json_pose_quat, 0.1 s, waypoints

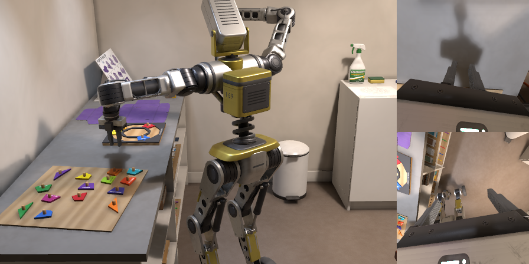R 394 -249 355, 0 0 -100, 0 -100 0, 110. L 325 412 73, 6 -7 -100, -77 -64 0, 28. Base. Camera -1405 1116 794, 78 -51 -35, -56 -83 -3
{"right": {"position": [0.394, -0.249, 0.355], "rotation": [0.000, -1.000, 0.000, 0.000], "gripper": 0.110}, "left": {"position": [0.325, 0.412, 0.073], "rotation": [0.020, 0.904, -0.424, 0.040], "gripper": 0.028}, "base": [0.000, 0.000, 0.000]}

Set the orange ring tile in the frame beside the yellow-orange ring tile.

{"left": {"position": [0.256, 0.450, 0.071], "rotation": [0.028, 0.805, -0.591, 0.038]}, "base": [0.000, 0.000, -0.001]}
